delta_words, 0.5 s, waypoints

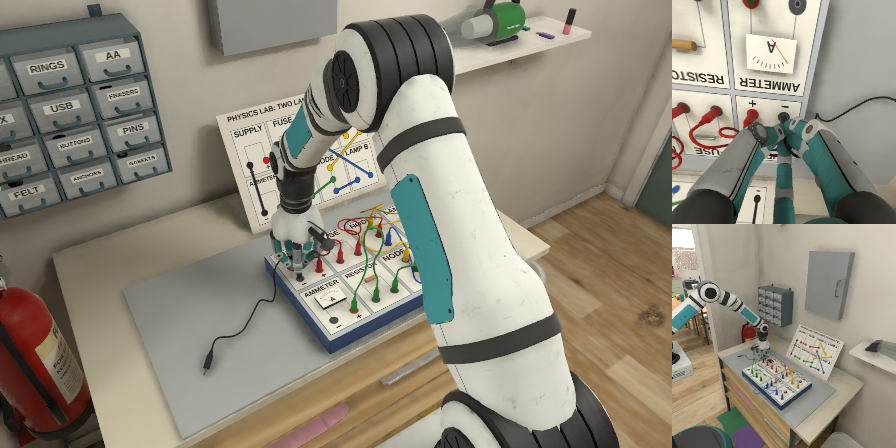R -69 710 743, -1 100 0, -97 -1 26, 2, tips 0 -6 146, 12 -3 148, 5 9 147, -6 9 147, -12 -3 148. Base. Camera 811, 1 63 77, 100 -1 0

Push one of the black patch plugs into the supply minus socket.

R down 17 near 2 tipaway 0 close 2t500505497i492502496m494487493r508484490l506501497 B500500500
